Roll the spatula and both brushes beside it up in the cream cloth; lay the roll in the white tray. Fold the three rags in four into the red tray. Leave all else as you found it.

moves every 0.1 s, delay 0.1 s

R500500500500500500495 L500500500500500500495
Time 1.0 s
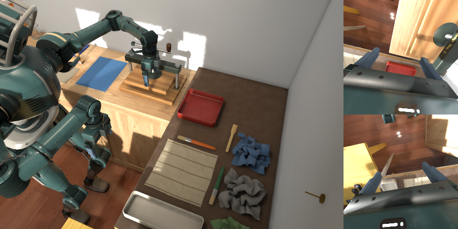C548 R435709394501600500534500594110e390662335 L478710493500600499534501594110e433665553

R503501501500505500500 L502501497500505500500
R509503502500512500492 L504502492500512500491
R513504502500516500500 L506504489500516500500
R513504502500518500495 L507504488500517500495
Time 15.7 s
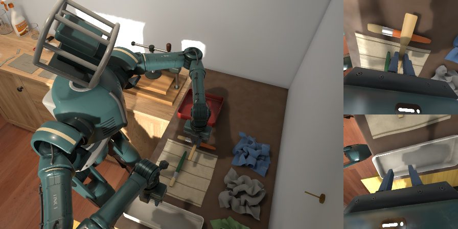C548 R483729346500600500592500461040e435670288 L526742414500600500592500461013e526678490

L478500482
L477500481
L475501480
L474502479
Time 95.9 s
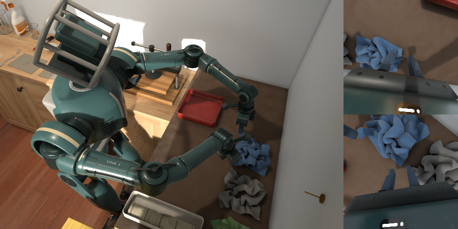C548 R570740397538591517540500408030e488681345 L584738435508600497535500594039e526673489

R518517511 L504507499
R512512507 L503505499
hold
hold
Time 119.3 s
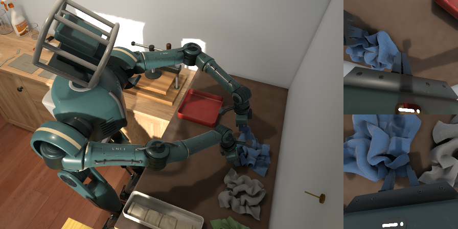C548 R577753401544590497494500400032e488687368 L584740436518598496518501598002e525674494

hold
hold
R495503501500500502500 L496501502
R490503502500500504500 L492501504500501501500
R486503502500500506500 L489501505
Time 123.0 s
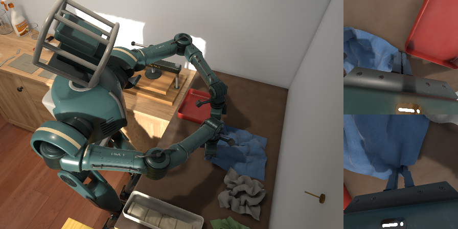C548 R544754409500600500494500400016e489686360 L556743448508600498525500597002e516674513

hold
R500505498499500501496
hold
hold
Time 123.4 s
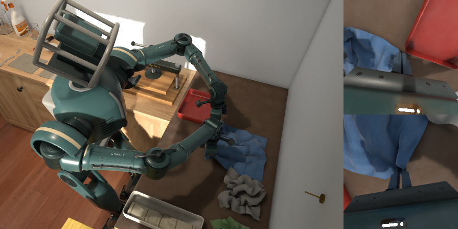C548 R544754409500600500494500400008e489686360 L556743448508600498525500597002e516674513

hold
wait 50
R499499498500501500500 L501497500
R499492497500501499500 L501494500500501499500
R499486497499501499495 L500491500
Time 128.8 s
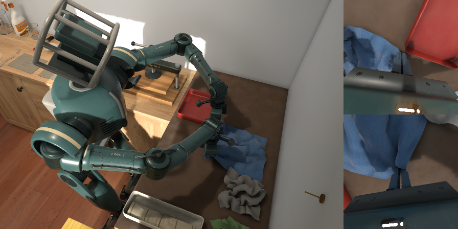C548 R544752408501600500493500400004e489685358 L556741448509600498526500596002e516673514

R498483498499502498500 L499490500
R497482497 L498489500500501499500
R497482495500502499500 L498489499
R496481495500502498500 L498489499499501499500
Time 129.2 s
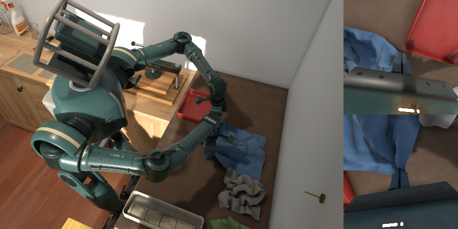C548 R543745407503600499490499401003e489681354 L555737448510599497527500596002e515672515

R495481495500502498500 L498489499499501499500
R494480494499502498500 L497488499500501499500
R494481493499503498500 L496488499500501499500
R493481491500503498500 L496487499500501499500
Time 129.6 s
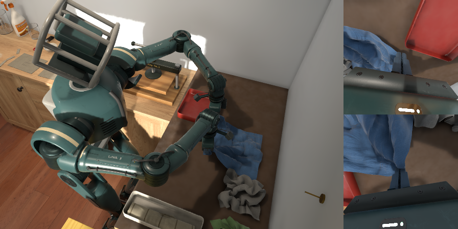C548 R541736404507600498486499401003e489676348 L554732447512599496528500596002e514671516

R492481491500502499500 L496488499500501499500
R492481491500502498500 L495488498500501499500
R492482491500503498500 L495488498500501499500
R491482491499503498500 L494487497499502499500
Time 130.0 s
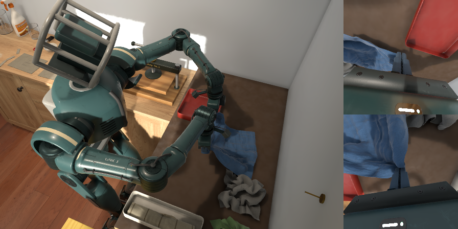C548 R537727400510599498482500402003e487672341 L552726446514599496530500595002e513669517

R490482491499502498500 L493488497
R490483491500502498500 L493488498500501499500
R490484491500503498500 L493488497500501499500
R491486491499503498500 L493488497500501499500e498492502
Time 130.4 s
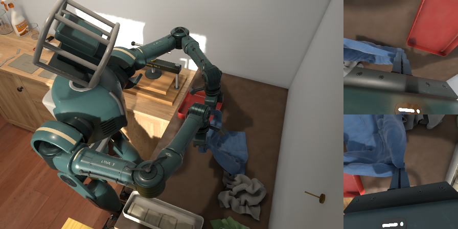C548 R533720397513599497479500402003e485667335 L549721445515599495532500595002e513667517

R491486492499503498500 L492489497500501499500
R490488493500503498500 L492489496500501499500
R491489494500502498500 L492490496500501499500
R495494497
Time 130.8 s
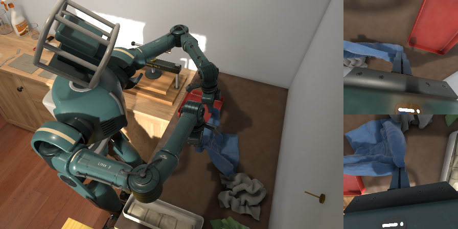C548 R528714394517598496475501403003e483664330 L545716443516598494534500594002e512665517

R499499499499501500500 L499499500
hold
R500500500
hold
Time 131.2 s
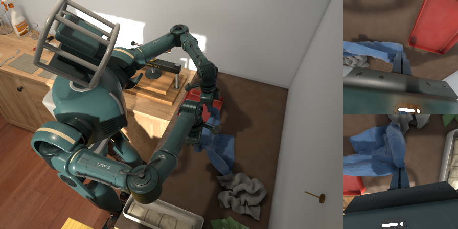C548 R528714394517598495475500403003e483664330 L545716444516599494533500594002e512665517

hold
hold
R499494500500500499500 L498493501499500498500
R497487500499500497500 L497486501498500496500
R496482500498500495500 L497482501498500495500
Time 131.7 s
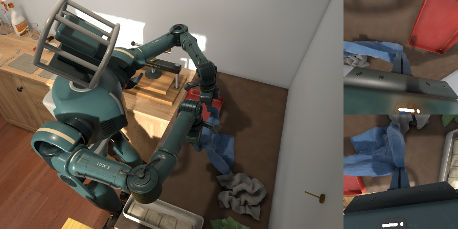C548 R527710394520598495475500403003e482662330 L544712444520598492533500594002e511664519

R497480500498500494500 L497480501499500494500
R498478499498500494500 L499478500498500494500
R499477498498500493500 L499477499498500494500
R500477497498500493500 L500476499498500493500
